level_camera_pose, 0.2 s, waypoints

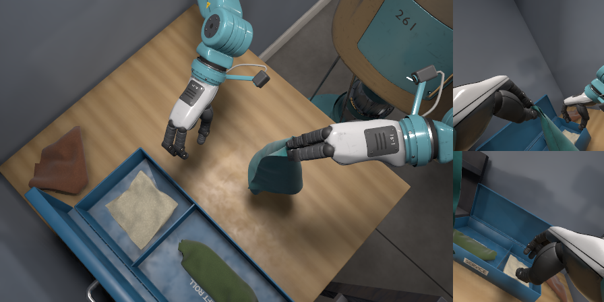R -63 705 227, -3 92 -40, -69 -31 -65, 33, tips 15 23 124, 21 70 125, 4 71 125. L 105 519 166, -62 77 13, 77 57 29, 0, tips 13 -39 125, 20 -50 126, 4 -49 126. Base. Camera 1773, 1 96 29, 100 -1 0
R484676307497592460431469435033t500500500i500500500m500500500 L526630292438577513577557529000t500500500i500500500m500500500 B500500500

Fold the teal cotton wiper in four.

R485677304510589455433472431032 Lt503479493i500513495m500507496
